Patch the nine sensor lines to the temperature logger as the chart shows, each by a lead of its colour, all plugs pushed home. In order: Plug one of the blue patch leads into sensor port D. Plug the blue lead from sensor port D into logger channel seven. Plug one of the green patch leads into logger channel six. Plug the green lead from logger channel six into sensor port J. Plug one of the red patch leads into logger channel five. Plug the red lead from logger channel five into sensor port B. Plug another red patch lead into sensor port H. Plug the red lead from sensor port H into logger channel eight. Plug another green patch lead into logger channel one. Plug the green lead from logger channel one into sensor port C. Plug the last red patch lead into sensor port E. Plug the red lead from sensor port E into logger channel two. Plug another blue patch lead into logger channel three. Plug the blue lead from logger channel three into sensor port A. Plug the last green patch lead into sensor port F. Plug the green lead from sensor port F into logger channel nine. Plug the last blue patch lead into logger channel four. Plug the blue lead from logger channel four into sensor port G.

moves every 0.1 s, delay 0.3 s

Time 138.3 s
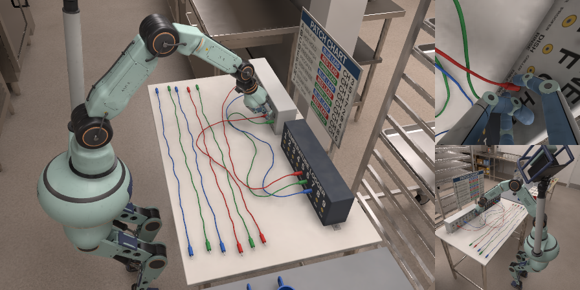C543 R550748555541591510588458522030t500528601i519509646m481509647e459642519

Rt500500501i499500500m501500500
Rm501500500
Rt500500502
hold
R499499500500501500500
R494492499500502500500
R489484496500504500500
R486480485500508500500
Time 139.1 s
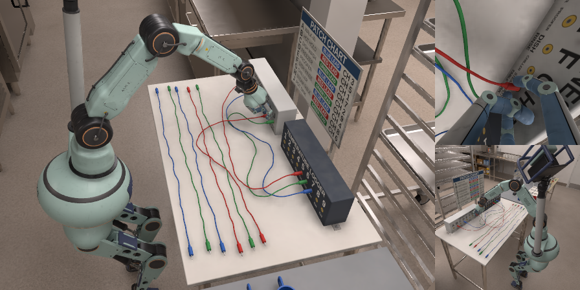C543 R549748555541591510588458521029t500528602i517509646m483509647e459642519

R485482473500512500500
R489490460500515500500
R494497451499516501500
R497501447499517501500
